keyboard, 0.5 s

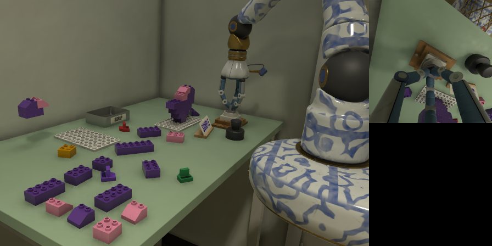R 176 252 1053, 0 100 1, -52 1 -85, 4, tips 0 -10 145, 9 4 146, -9 5 146. Base. Camera 323, 2 30 95, 100 -5 0

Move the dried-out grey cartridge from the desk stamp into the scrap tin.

> a1 r13 s2 z9 thumb 0 1 0 index -1 0 -1 middle 2 -1 -1
